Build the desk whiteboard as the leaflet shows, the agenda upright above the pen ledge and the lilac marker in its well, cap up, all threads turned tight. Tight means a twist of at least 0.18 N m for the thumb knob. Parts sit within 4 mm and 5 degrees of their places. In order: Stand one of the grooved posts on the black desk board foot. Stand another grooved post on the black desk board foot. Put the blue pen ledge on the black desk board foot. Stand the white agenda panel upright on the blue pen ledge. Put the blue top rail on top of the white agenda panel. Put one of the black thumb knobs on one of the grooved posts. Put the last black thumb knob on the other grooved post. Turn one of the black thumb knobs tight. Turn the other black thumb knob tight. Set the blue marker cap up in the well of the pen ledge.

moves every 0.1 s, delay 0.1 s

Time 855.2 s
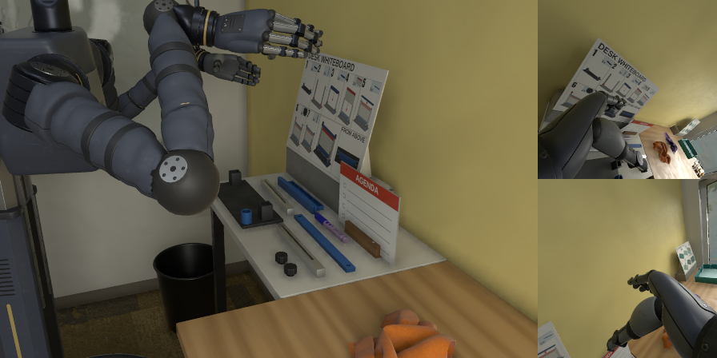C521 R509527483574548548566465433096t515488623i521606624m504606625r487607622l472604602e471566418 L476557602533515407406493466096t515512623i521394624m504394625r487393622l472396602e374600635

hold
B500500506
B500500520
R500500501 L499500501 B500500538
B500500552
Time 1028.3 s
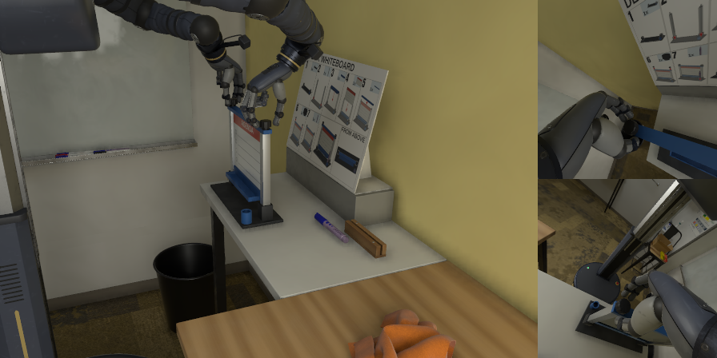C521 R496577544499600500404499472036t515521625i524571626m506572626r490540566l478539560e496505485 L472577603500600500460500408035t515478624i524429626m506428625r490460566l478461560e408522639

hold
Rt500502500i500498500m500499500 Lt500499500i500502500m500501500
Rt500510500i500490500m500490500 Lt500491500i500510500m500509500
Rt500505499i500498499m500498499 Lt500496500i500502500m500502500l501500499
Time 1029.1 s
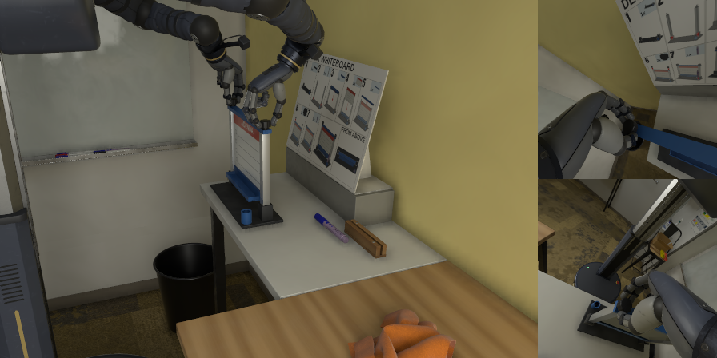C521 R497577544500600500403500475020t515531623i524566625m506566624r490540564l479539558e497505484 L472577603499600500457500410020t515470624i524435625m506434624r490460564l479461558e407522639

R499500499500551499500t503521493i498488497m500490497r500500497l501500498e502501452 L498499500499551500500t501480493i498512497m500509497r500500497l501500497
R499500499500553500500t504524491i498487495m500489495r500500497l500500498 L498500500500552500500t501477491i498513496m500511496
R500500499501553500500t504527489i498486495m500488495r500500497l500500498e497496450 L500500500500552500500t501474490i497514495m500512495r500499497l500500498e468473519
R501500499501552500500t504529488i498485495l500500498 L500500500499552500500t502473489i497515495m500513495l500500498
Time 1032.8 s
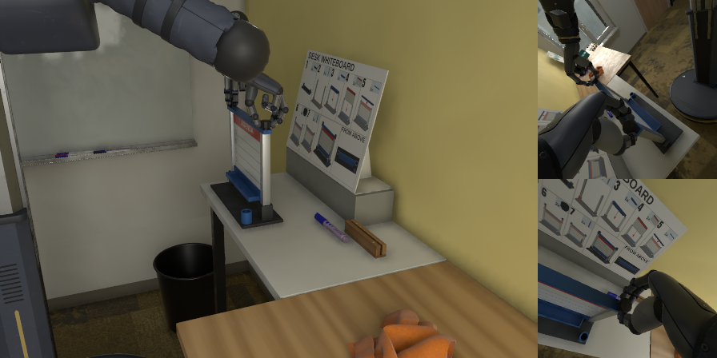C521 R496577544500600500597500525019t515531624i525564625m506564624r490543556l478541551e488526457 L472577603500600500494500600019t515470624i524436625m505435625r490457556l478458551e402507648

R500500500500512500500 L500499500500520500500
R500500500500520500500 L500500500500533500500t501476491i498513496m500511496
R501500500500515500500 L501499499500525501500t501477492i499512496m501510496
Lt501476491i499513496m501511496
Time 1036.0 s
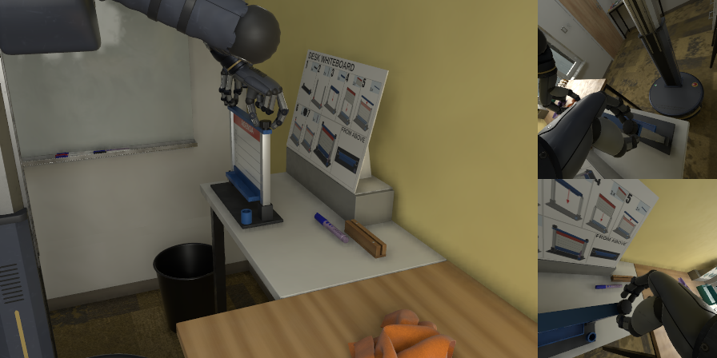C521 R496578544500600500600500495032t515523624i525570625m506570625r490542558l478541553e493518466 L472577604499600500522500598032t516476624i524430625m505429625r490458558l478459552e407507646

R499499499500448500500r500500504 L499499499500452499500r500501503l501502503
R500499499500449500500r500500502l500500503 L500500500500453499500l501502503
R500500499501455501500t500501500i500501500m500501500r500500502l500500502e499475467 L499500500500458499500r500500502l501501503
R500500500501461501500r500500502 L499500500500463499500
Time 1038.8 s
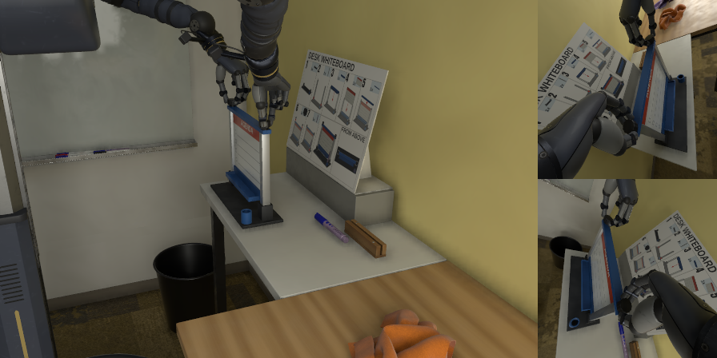C521 R496578543500600500529501596020t512530624i523565625m506565624r490541558l479540553e495497446 L472577603499600500416499555019t518469623i524434625m505435624r490460560l479460554e385507653

R501500500t507528489i498487496m499488495l500501499 Lt498476491i498513496m501510496r500499498l500499498
Rt508528489r499501499l500501499 Lt497473489i498514495m501511495r500499498l500499498
Ri498486495
R500500500500501499500i498486495r500501499 L499500498500502501500t496473489r499499499l500499499
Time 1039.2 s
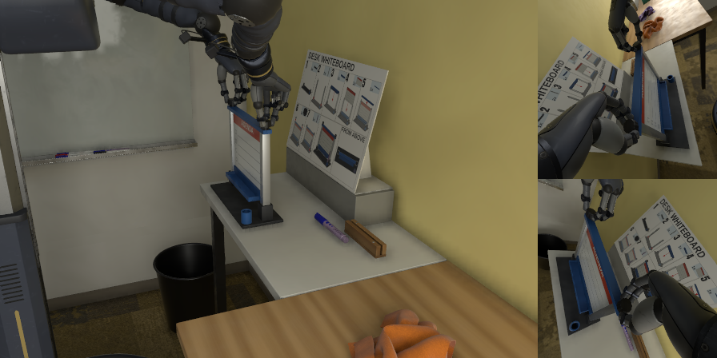C521 R496577543500600500543501590019t512531624i524565625m505564624r490542557l478541551e493504445 L472577604500600500424500565018t520469623i523434625m506436624r490459557l478459552e386506653

R500501500500510500500 L499500499500510501500i499514496r499499499
R500501500500520500500 L500501499500520500500
R500500500500517500500 L500501499499517500500
R500500501500508500500t509528489 L499500499499508500500t495473489r500499500
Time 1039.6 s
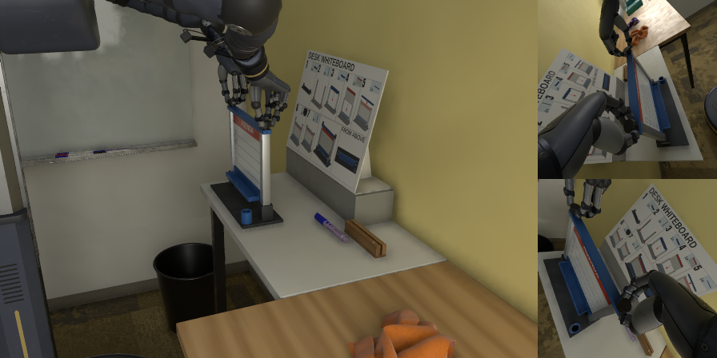C521 R496577543500600500559500581018t512531624i524565625m505563624r490543556l478542551e492508446 L472577604500600500438500578018t520469624i524434625m506436624r490458556l478459551e389507652

hold
R500500500 Lt494473489
hold
R500500500500508500500
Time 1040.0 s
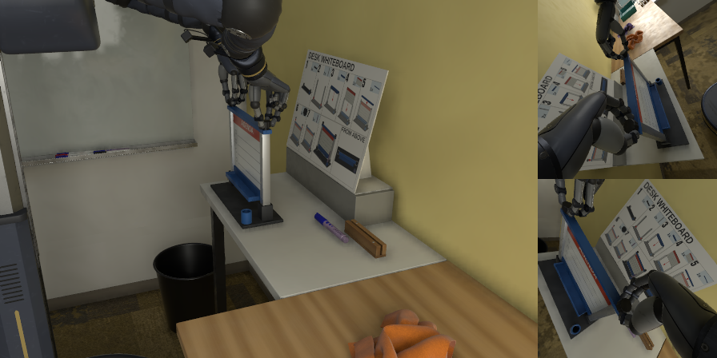C521 R496577543500600500561500579018t512530624i524564625m505563624r490543556l478542551e492508446 L472577604500600500439500579018t519469624i524434625m506436624r490457556l478458551e389507652

R500500500500517500500t510528488 Lt493473489
R500500501501515499500
hold
hold
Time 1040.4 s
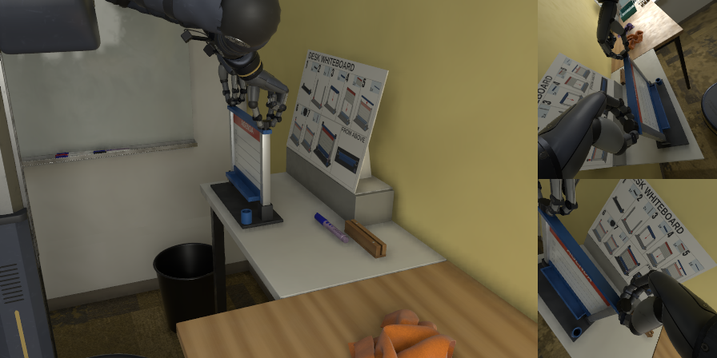C521 R496578543500600500573499568018t513530623i524565625m505563624r490543556l478542551e492512448 L472577604500600500439500579018t518469624i524434625m506436624r490457556l478458551e389507652

R500500500500512500500 L500500499500507501500e506498499
R500500501500522500500t511528488 L500500499500513501500t493474489
R501500501500516500500 L500500499500510500500
hold
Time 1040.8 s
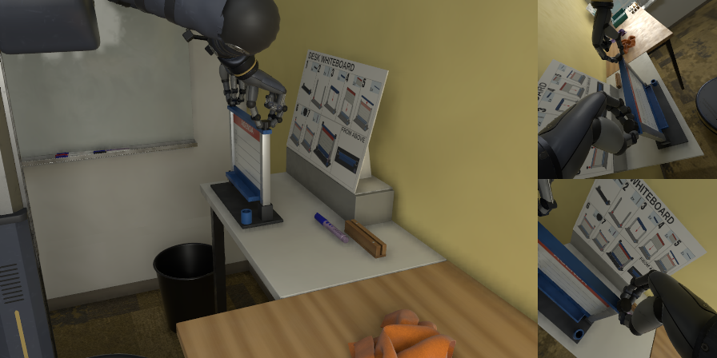C521 R496578543500600500585500553019t513531623i524564625m505564624r490543556l478542551e492514451 L472577604500600500448500585018t518469624i524434625m506436624r490457556l478458551e391507652

R500500500500502500500
L498500498t492474489
Rt512528488i497486495
hold
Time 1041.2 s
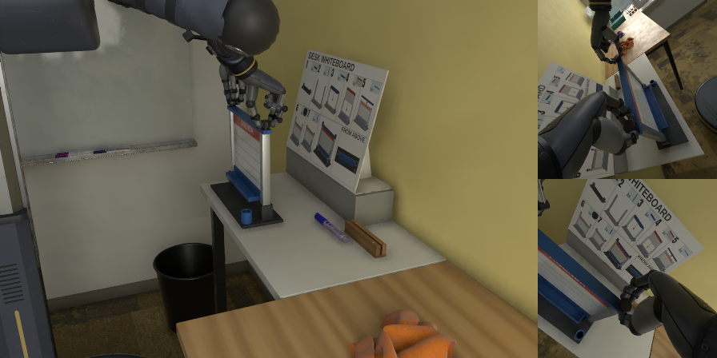C521 R496578543500600500586500551019t513531623i524564625m505564624r490543556l478542551e492515452 L472577604500600500448500586019t518469624i524435625m505436624r490457556l478458551e391507652

R501500500500502500500 L499500499500503501500
R500500500500512500500e502503512 L499500499500511501500
R500500501500521500500 L499501499500518500500t491474489i498513496
R501500501499516500500 L499500499500514500500
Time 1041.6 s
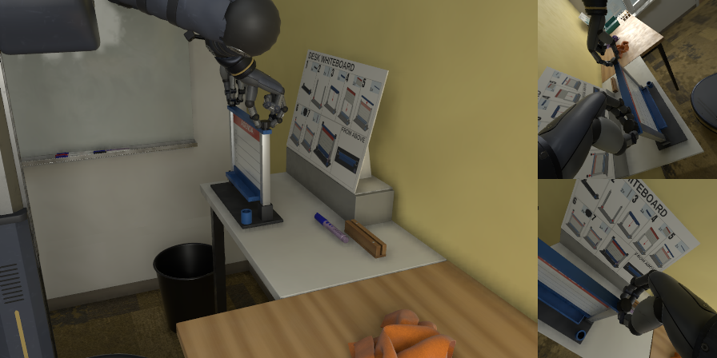C521 R496578543500600501591500541018t514531623i524564625m505564624r490543556l478542551e492516454 L472577604500600500457500590019t518469624i524435625m505436624r490457556l478458551e392507651

hold
R501500500500502500500
hold
R501500499500503500500
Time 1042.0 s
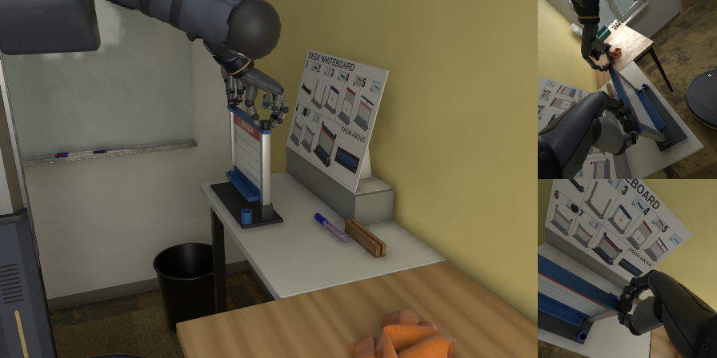C521 R496578544500600500595500533018t514530623i524564624m505564624r490543556l478542551e492518457 L472577604500600500464500593019t517469624i524434625m505436624r490457556l478458551e394508650

R501500500500510500500
R501500500500516500500 Lt490474488m501512495
R501500500500512500500 L499500499
hold
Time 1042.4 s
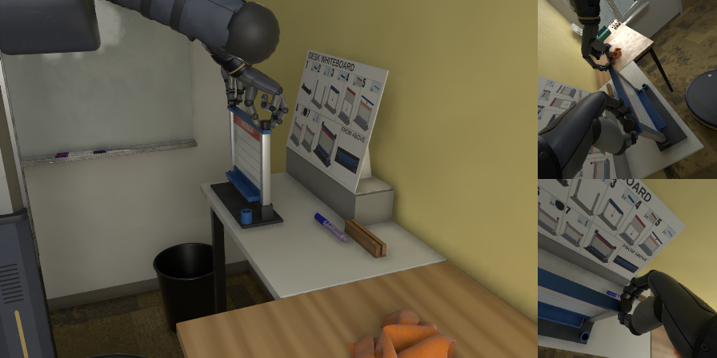C521 R496578544500600500598500519018t514531623i524564624m505564624r490543556l478542551e492520460 L472577604500600500464500593019t516469623i524434625m506436624r490457556l478458551e394508650

Rt513528488
hold
Rt510522493i497490497m500491497 Lt497480493i499510497m500509496
Rt504508498i499497499m500497499 Lt497493498i500503499m500503499
Rt500499500i500501500m500501500 Lt500501500i500499500m500499500
Rt500499500i500502500m500502500 Lt499502500i500498500m500498500
Rt501498500i500504500m500503500 Lt499503500i500497500m500496500
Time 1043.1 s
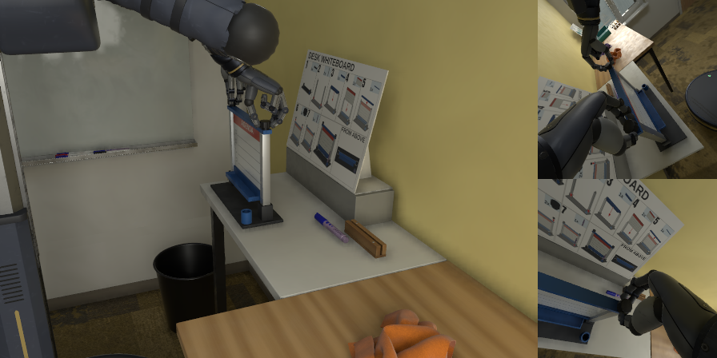C521 R496578544500600500598500517021t512529624i524564624m505565624r490543556l478542551e492520461 L472577603500600500465500594021t516470624i524434625m505435624r490457556l478458551e394508650

Rm500503500 Lt499503500i500495500m500496500
Rm500501500 Lt500506500m501494500r500502503l500501501
Ri500499500 Lm501496500r500503504l501502505
Rm500499500 Lr500502506l500501504
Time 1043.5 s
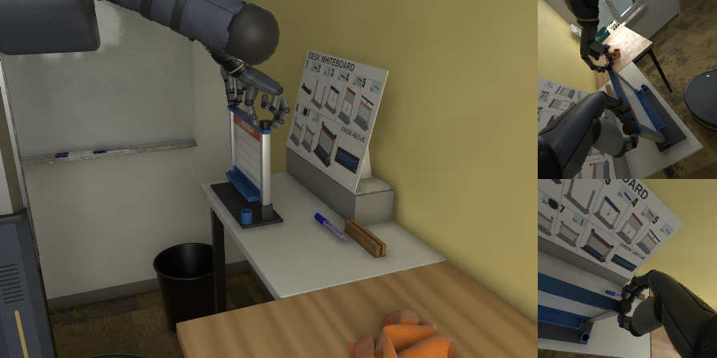C521 R496578544500600500599500517026t513527624i524568625m505568624r490543556l478542551e492520461 L472577603500600500465500594032t515476624i524429625m506429625r490458558l478459552e394508650

Lm500500501l500501503
Lt500501501l500500502
R500498500 L500499500r500500502
R500495500 L500495500r500500502l501500502
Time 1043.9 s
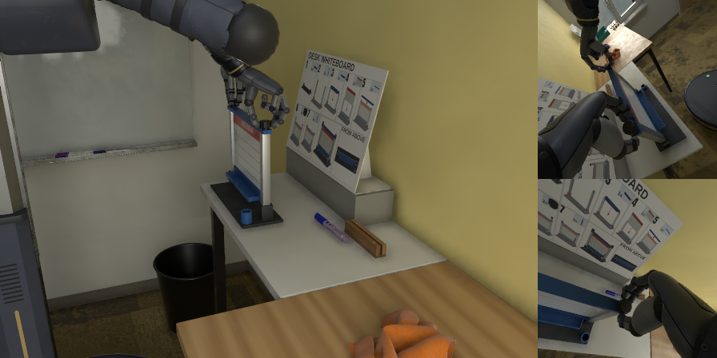C521 R496578544500600500599500517025t513527624i524567624m505567624r490543556l478542551e492520461 L472577603500600500465500594036t515478624i524428625m506428625r490460563l478461556e394508650

R500486499 L500485499r500500502
R503478496e505486496 L499477496500498500500r500500502l500500502
R513479485500499500500t500498500r500499502l500499501 L496476484498494498500l500500502
R524485473t501498500i500501500m500501500r500499504 L492481471495489495500
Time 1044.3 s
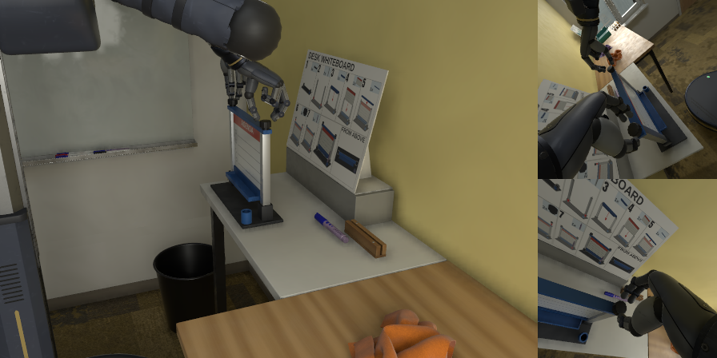C521 R497572543500600500599500517025t513527624i524567624m505567624r490543556l478542551e493517460 L472571603500600500464500593036t515479625i524428625m506428626r490460565l478461558e394506651

R532494465500498500500i500502501m501502501l501498505 L488498466494486494500e482498505
R535504464500497499500r500499506 L485516467494484494500
R535518469500496499500t501500501l500499503 L483528470493483494500
R533529475500496499500r500499505l500500502 L483534472493484494500
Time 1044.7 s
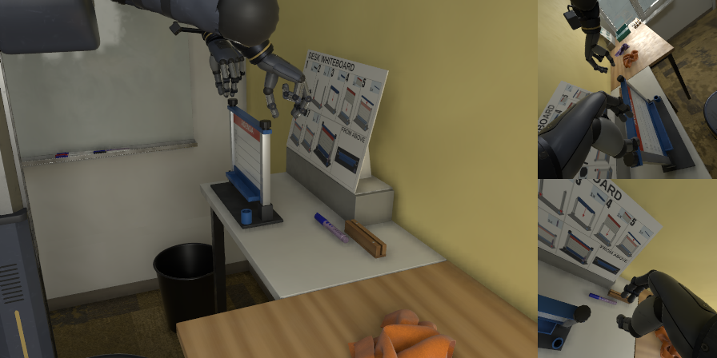C521 R510569530501600500598499520029t514525624i524569625m506569625r490541561l479539555e491511444 L468570589509599494447510584036t515479625i524428625m506428626r490460566l478461560e387505653

R529533482500496499500r500500502l500500502 L483535474493485494500e480534493
R525534486500496499500r500500502e495504492 L483534476493486494500e473545487
R522535488501497499500l500500502e497505497 L484533478494486494500
R520535489501497499500 L485532478495487494500e468547477
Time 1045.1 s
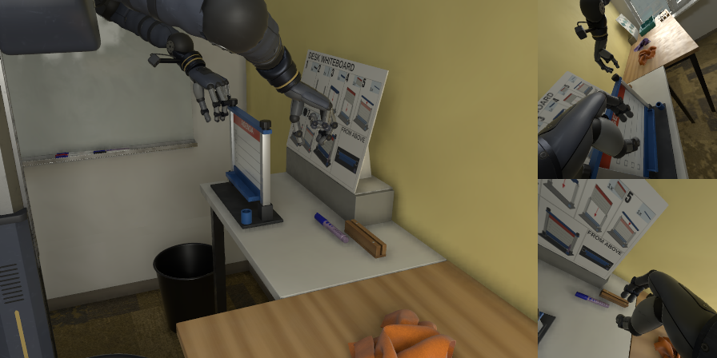C521 R523583521501600500596499526029t515525625i524569625m506569625r490540565l479539558e487512437 L461585577519597486430524568036t515479625i524428625m506428626r490460566l478461560e378519650

R519537491500497500500 L485534478495486494500e466546471
R520540494500496499500 L485536477495485494500e461548462
R520544497501496499500 L484538476495485494500e456548453
R517546504501496499500 L486532480496487495500e458539452
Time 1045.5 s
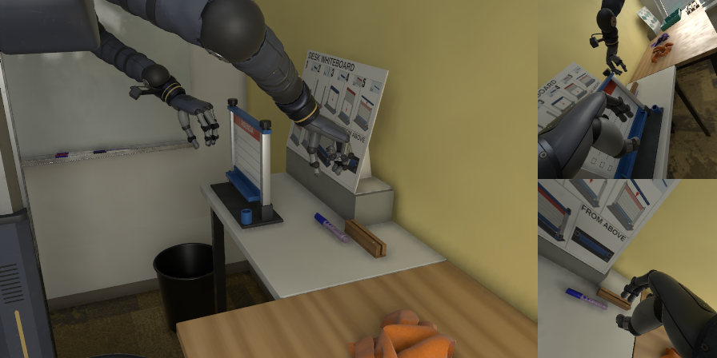C521 R533602517502600500595498532029t515525625i524569625m506569625r490540566l478539559e486519440 L454601565532593483420537547036t515479625i524428625m506428626r490460566l478461560e358545632

R513547512500496499500 L489524485497490496500
R504543524500496499500 L494514493
R497537533500497499500
R495528532500497499500
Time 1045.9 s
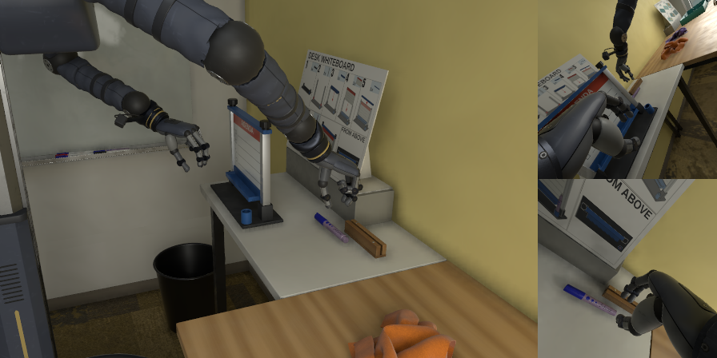C521 R538620522502600501593498537029t515525625i524569625m506569625r490540566l478539559e486527451 L450610560538591483417542536036t515479625i524428625m506428626r490460566l478461560e349552620

R495518525 L500501501500499500500
R497508513
R498502503
hold
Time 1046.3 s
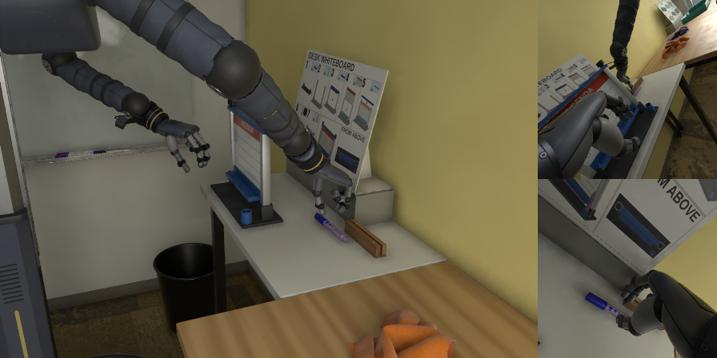C521 R536628533503600501592497540029t515525625i524569625m506569625r490540566l478539559e484534462 L450610560539591484416542535036t515479625i524428625m506428626r490460566l478461560e348552619

hold
hold
hold
hold
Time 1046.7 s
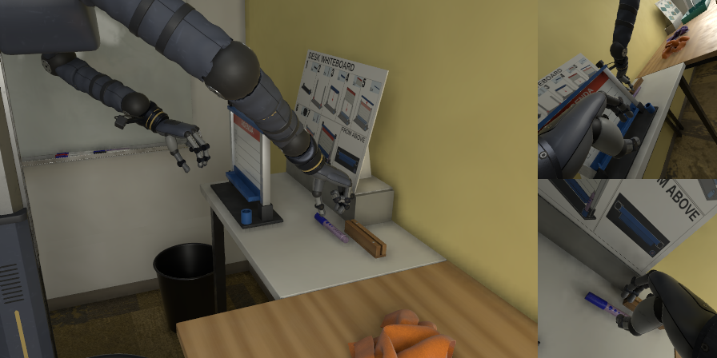C521 R536629532503600501592497540029t515525625i524569625m506569625r490540566l478539559e484534462 L450610560539591484416542535036t515479625i524428625m506428626r490460566l478461560e348552619

L500500500
hold
hold
hold
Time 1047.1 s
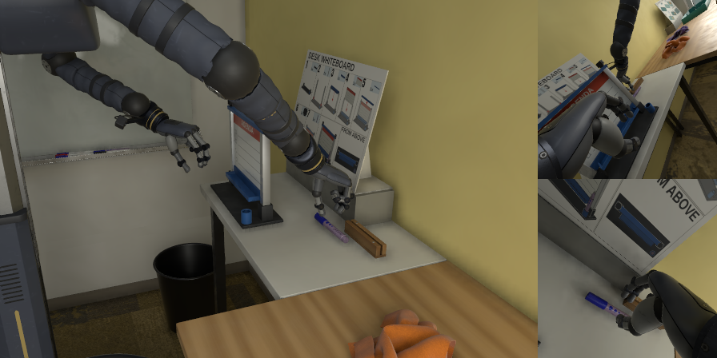C521 R536628532503600501592497540029t515525625i524569625m506569625r490540566l478539559e484534462 L450610560539591484416542535036t515479625i524428625m506428626r490460566l478461560e348552620

R500514503500499499500
R499527506
R498527505
R499520502
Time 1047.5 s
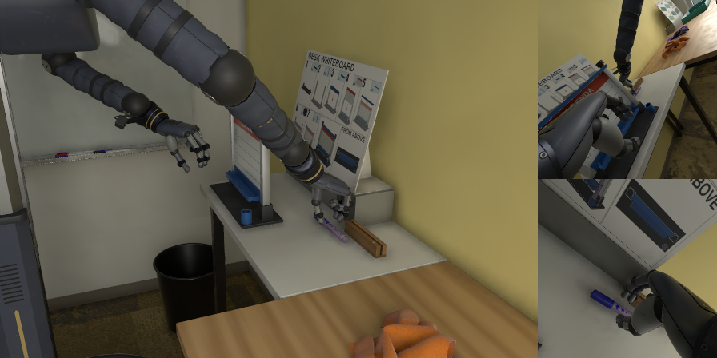C521 R535636534504600501591496541029t515525625i524569625m506569625r490540566l478539559e482538466 L450610560539591484416542535036t515479625i524428625m506428626r490460566l478461560e348552620

R500511501
Re501500504 L500500500
Rt501500500
hold
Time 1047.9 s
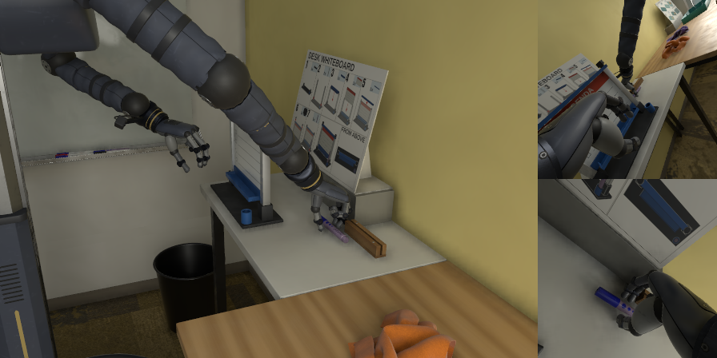C521 R535639534504600501591496540029t514525625i524569625m506569625r490540566l478539559e480540470 L450610560539591484416542535036t515479625i524428625m506428626r490460566l478461560e348552620

Rt501505500i500495500m500495500
hold
Rt501506500i500494500m500495500
Rt501507500i500494500m500495500
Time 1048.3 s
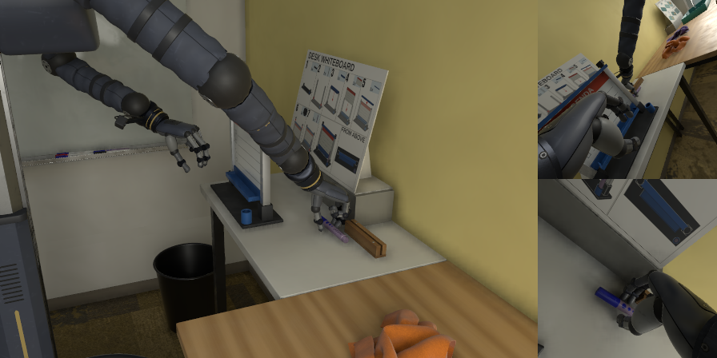C521 R535639534504600501591496540024t514526625i524564626m506565625r490540566l478539559e480540470 L450610560539591484416542535036t515479625i524428625m506428626r490460566l478461560e348552620

Ri500494500m500495500
Rt501508499i499494500m500494500
Rt501509499i499494500m500494500
Rt501509499m500494500
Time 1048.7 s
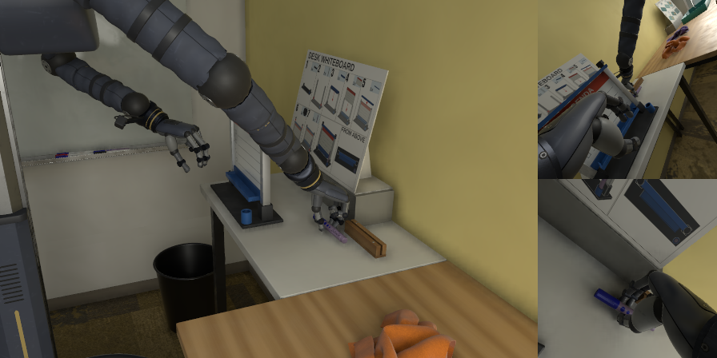C521 R535639534503600501591496540015t514528625i524558626m506558626r490540566l478539559e480540470 L450610560539591484416542535036t515479625i524428625m506428626r490460566l478461560e348552620

Rt502508498i500497499m500498499
Rt502515496i499495498m499496497r500500498l501500499
Rt503521493i498492496m499493495r500500497l501500497
Rt503522493i498491496
Rt503522493i498490496m500492496r500500497l501500497
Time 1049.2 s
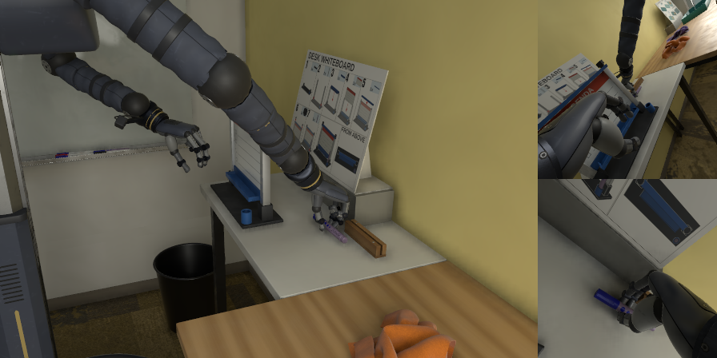C521 R535639534503600501591496540012t514530625i524556626m506557625r490540564l479539558e480540470 L450610560539591484416542535036t515479625i524428625m506428626r490460566l478461560e348552620

R501498500r500500497
R501492499l500500498
R501482500r499500497l500500498
R500476500
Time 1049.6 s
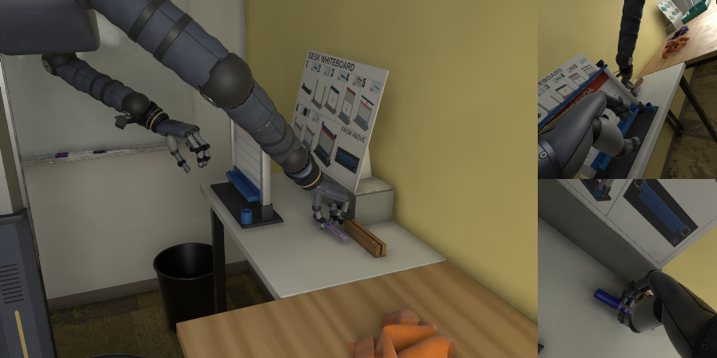C521 R535638534504600501591496540011t514530625i524556626m507557625r491540561l479539555e481540469 L450610560539591484416542535036t515479625i524428625m506428626r490460566l478461560e348552620

R499483500r500501497l500501498
hold
hold
R501500500r499501498l500501499
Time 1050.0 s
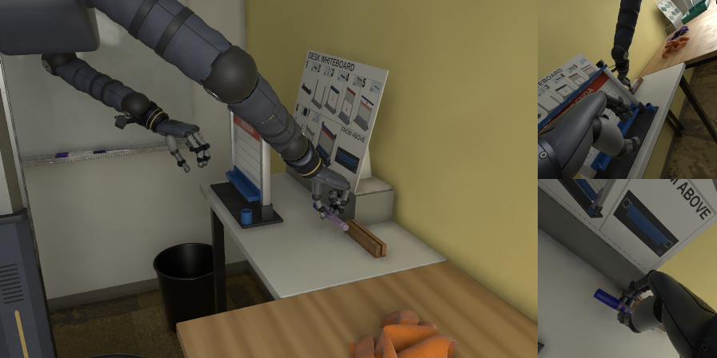C521 R535631534504600501591496540011t514530625i524556626m507557625r490541558l479540552e483536465 L450610560539591484416542535036t515479625i524428625m506428626r490460566l478461560e348552620

R501499498501500500500
R505495491504500500500
R509490481508501500500r500502499l500501499
R511486472513502501500
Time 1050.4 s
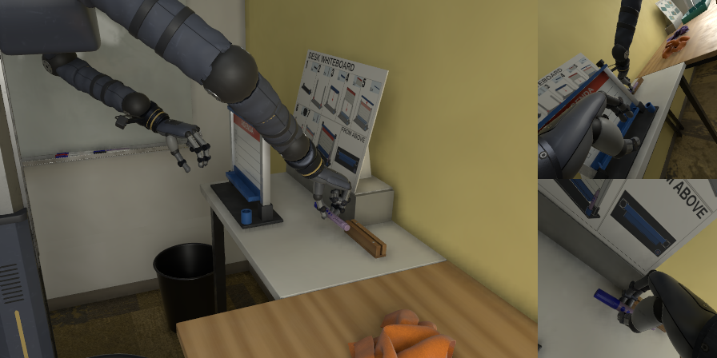C521 R536630533504600504591495540011t514530625i524556626m507557625r490542556l478541551e483536462 L450610560539591484416542535036t515479625i524428625m506428626r490460566l478461560e348552620

R511483467517502501500
R502482471518502500500
R490483479518502500500
R481484487518503500500
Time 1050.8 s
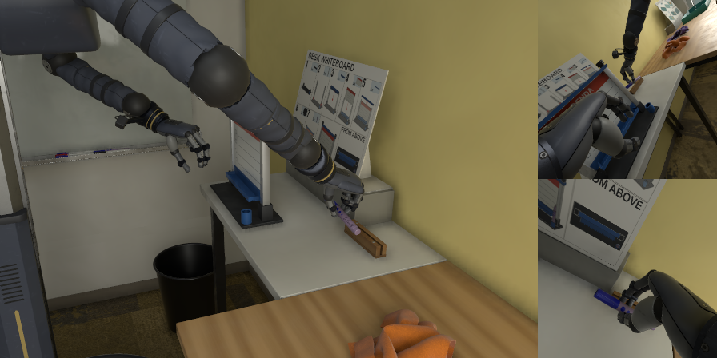C521 R540623521504596526593487535011t514530625i524556626m507557625r490543556l478542550e479534444 L450610560539591484416542535036t515479625i524428625m506428626r490460566l478461560e348552620

R476485491518503500500
R472486494518502500500
R470487495518502500500
R468488496518503500500
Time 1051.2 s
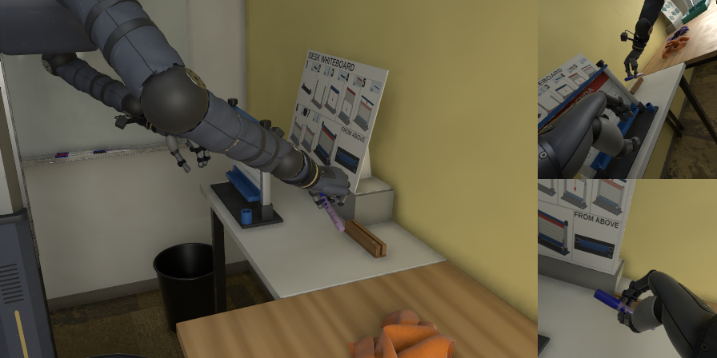C521 R530616517505586551594479527011t514530625i524556626m507557625r490543556l478542550e464541430 L450610560539591484416542535036t515479625i524428625m506428626r490460566l478461560e348552620

R467489498519503500500
R466489499519503500500
R465490500518503501500
R465491502518503501500
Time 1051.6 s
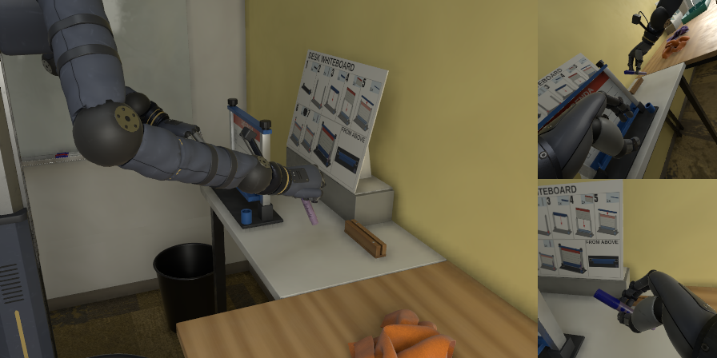C521 R514609516507567574595472516011t514530625i524556626m507557625r490543556l478542550e434553425 L450610560539591484416542535036t515479625i524428625m506428626r490460566l478461560e348552620

R465492504518503500500e442519518
R466494506519503500500
R467497508519503500500
R468499512518503500500
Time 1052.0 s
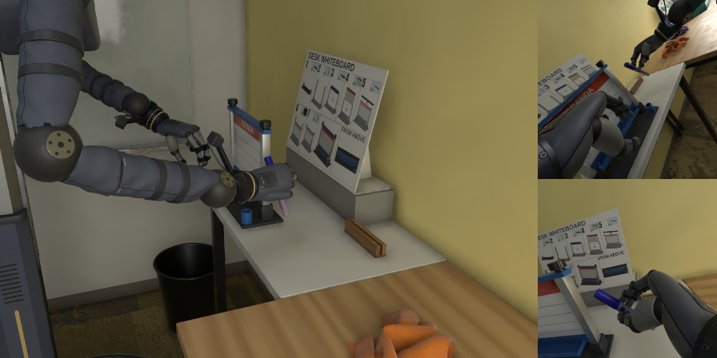C521 R501604518510548587595470506011t514530625i524556626m507557625r490543556l478542550e416559431 L450610560539591484416542535036t515479625i524428625m506428626r490460566l478461560e348552620

R470501516518503501500
R473507523518503501500
R475512528518502500500
R479512530516502500500
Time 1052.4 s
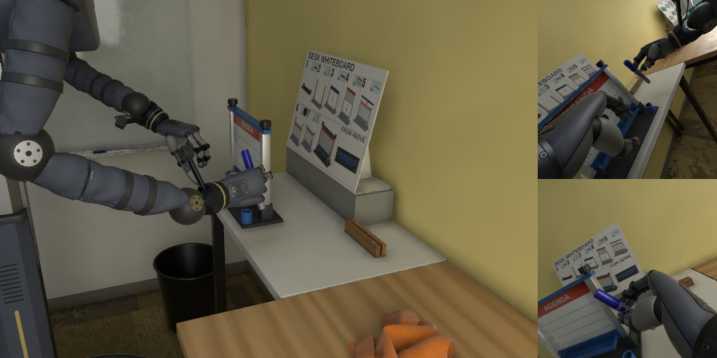C521 R488604525514522596596471493011t514530625i524556626m507557625r490543556l478542550e401564445 L450610560539591484416542535036t515479625i524428625m506428626r490460566l478461560e348552620

R483512527513502500500
R489510519509501500500
R493508510505500500500
R497506503
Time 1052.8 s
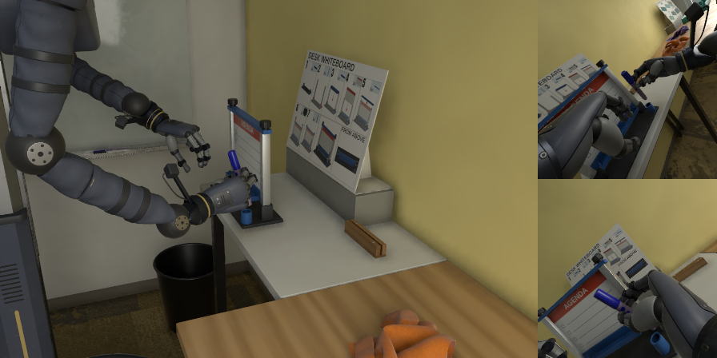C521 R481609537516503599595473485011t514530625i524556625m507557625r490543556l478542550e400567460 L450610560539591484416542535036t515479625i524428625m506428626r490460566l478461560e348552620

R500504500
hold
hold
hold
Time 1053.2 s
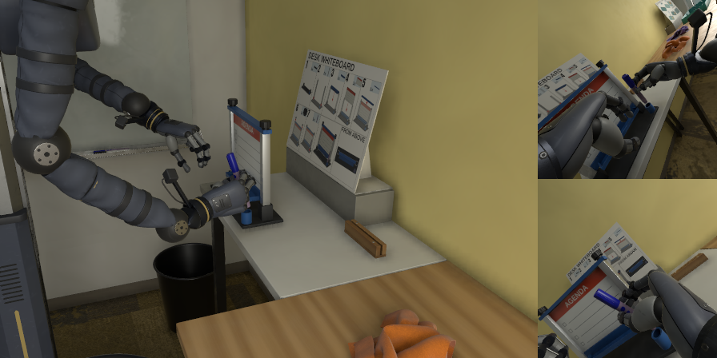C521 R480610537516501599595473484011t514530625i524556625m507557625r490543556l478542550e401568462 L450610560539591484416542535036t515479625i524428625m506428626r490460566l478461560e348552620

R500502501499500501500
R500504502
R500505502499500500500
R500505502499501500500
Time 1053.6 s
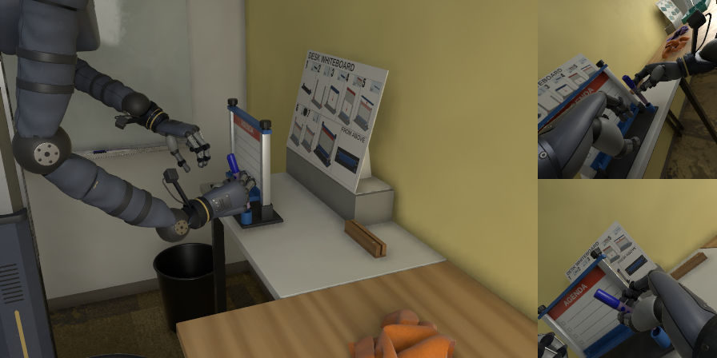C521 R480612538516502599595474485011t514530625i524556625m507557625r490543556l478542550e401568463 L450610560539591484416542535036t515479625i524428625m506428626r490460566l478461560e348552620

R500504501
R500503500
R498503500
R497502500
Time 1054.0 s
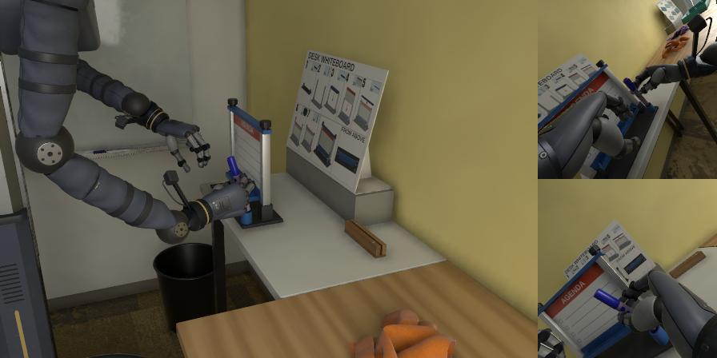C521 R480613538517503598595474484011t514530625i524556625m507557625r490543556l478542550e402568464 L450610560539591484416542535036t515479625i524428625m506428626r490460566l478461560e348552620

R496501501
R496501501
R499502500500500503500
R503503499501500506500
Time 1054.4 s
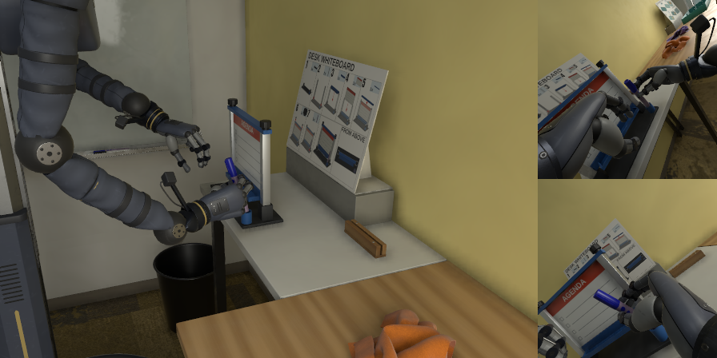C521 R479614539517503598595474484011t514530625i524556625m507557625r490543556l478542550e401568464 L450610560539591484416542535036t515479625i524428625m506428626r490460566l478461560e348552620

R507503498502500509500
R509503498502500510500
R509503498502500511500
R508502498503500511500
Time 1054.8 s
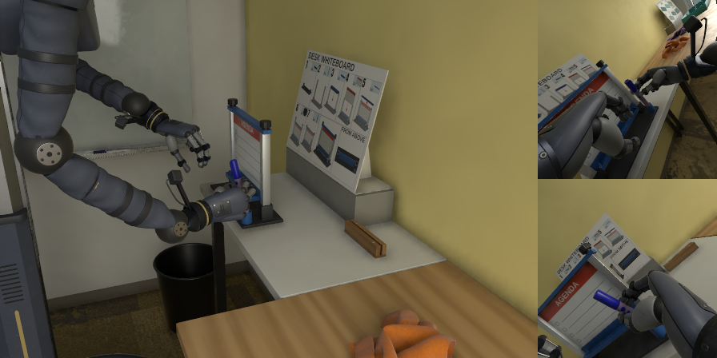C521 R481615538517503599598486484011t513530625i524556625m507557625r490543556l478542550e402568462 L450610560539591484416542535036t515479625i524428625m506428626r490460566l478461560e348552620

R505501498
R502500499500500502500
hold
hold
